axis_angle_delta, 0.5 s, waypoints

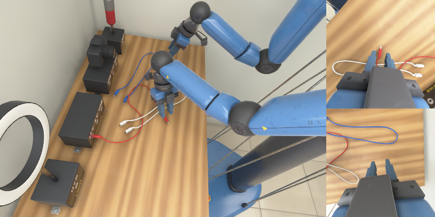R 448 -322 122, 34 -10 -94, 0 -99 10, 28. L 438 -33 51, -20 27 -94, 80 60 0, 28. Base. Camera 482 405 731, -4 -56 -83, -99 -10 11

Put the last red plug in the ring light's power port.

left position: 0.0 0.0 -3.5; rotation: 0.35 0.35 0.87 0.4
base: 0.0 0.0 0.0
